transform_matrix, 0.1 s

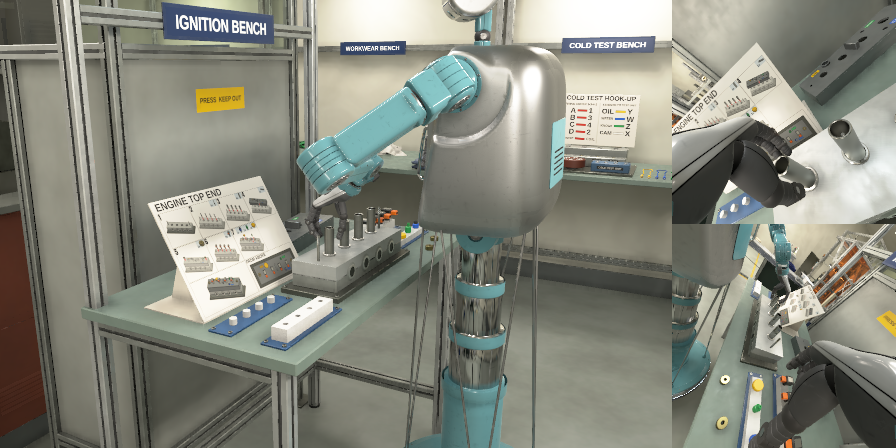R 268 -400 264, 0 0 -100, 50 87 0, 72, tips 15 -12 123, 15 106 124, 6 44 75. L 365 148 144, -1 -1 -100, -98 -17 1, 41, tips 15 -19 125, 24 -75 125, 6 -75 125. Base. Camera -393 1513 572, 46 -85 -25, -88 -48 0
right matrix: -0.867 0.498 -0.002 0.268 0.498 0.867 0.000 -0.400 0.002 -0.001 -1.000 0.264; gripper: 0.072; thumb: 0.015 -0.012 0.123; index: 0.015 0.106 0.124; middle: 0.006 0.044 0.075
left matrix: 0.174 -0.985 -0.007 0.365 -0.985 -0.174 -0.011 0.148 0.010 0.009 -1.000 0.144; gripper: 0.041; thumb: 0.015 -0.019 0.125; index: 0.024 -0.075 0.125; middle: 0.006 -0.075 0.125
base: 0.000 0.000 0.000

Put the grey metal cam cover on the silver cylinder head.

left matrix: 0.174 -0.985 -0.007 0.365 -0.985 -0.174 -0.012 0.148 0.010 0.009 -1.000 0.149; gripper: 0.042; thumb: 0.015 -0.018 0.125
